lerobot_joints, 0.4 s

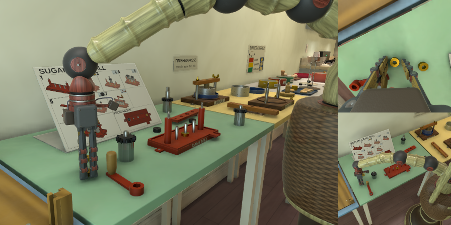R joints -53 63 13 47 0 57 -20, 515 643 24, 0 0 -100, 96 -29 0, 45. Torso joints 349. Base. Camera -101 991 355, 65 -72 -25, -73 -68 3
{"j1.pos": -53.0, "j2.pos": 63.3, "j3.pos": 12.6, "j4.pos": 46.7, "j5.pos": 0.0, "j6.pos": 57.1, "j7.pos": -20.1, "grip.pos": 34, "t1.pos": 349.3, "forward.pos": 0.0, "left.pos": 0.0, "turn_left.pos": 0.0}

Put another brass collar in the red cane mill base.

{"j1.pos": -53.0, "j2.pos": 63.5, "j3.pos": 12.5, "j4.pos": 46.6, "j5.pos": 0.0, "j6.pos": 57.3, "j7.pos": -20.1, "grip.pos": 15, "t1.pos": 349.3, "forward.pos": 0.1, "left.pos": -0.1, "turn_left.pos": 0.0}
